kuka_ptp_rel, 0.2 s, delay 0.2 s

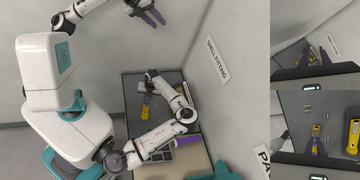R joints 103 25 -111 94 -78 75 34, 465 -105 53, -3 -2 -100, 51 -86 0, 17. L joints 124 14 -81 53 106 -77 71, 616 -2 492, 51 -49 -71, 20 -73 65, 40. Torso joints 292. Base. Camera -36 -343 1043, 44 30 -85, 63 -78 5

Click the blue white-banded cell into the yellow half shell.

R: PTP_REL {A1 -0.86, A2 -0.33, A3 -0.30, A4 -0.40, A5 -0.66, A6 -0.63, A7 -0.38}
R: GRIP(0.0)
